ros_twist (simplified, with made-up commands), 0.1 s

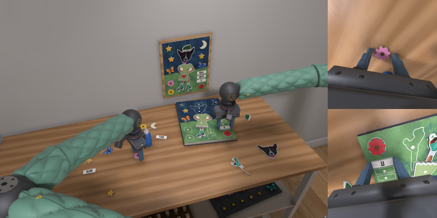R 734 -62 31, 0 0 -100, 20 98 0, 52. L 723 381 15, 0 0 -100, 95 31 0, 50. Base. Camera 5 417 835, 76 -19 -63, -29 -96 -7

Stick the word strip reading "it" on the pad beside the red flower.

right_twist: {linear: {x: 0.000, y: 0.000, z: 0.000}, angular: {x: 0.00, y: 0.00, z: 0.00}}
right_gripper: {position: 0.048}
left_twist: {linear: {x: -0.004, y: 0.001, z: -0.009}, angular: {x: 0.00, y: 0.00, z: 0.00}}
left_gripper: {position: 0.050}
cmd_vel: {linear: {x: 0.000, y: 0.000}, angular: {z: 0.00}}
